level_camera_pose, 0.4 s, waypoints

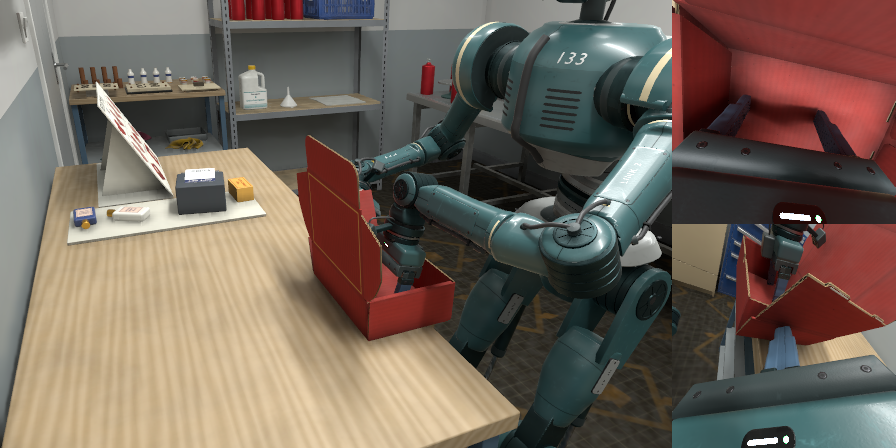R 49 453 1020, -2 24 -97, -69 -70 -16, 0. L 83 500 808, -25 96 -10, -37 0 93, 88. Base. Camera 517, 0 40 92, 100 -1 0
R512613505498524403431430484000 L521625452475596490463500593088 B500500500

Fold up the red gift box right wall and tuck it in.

R509612499508524403481405475047 L521627452475596491463499593088
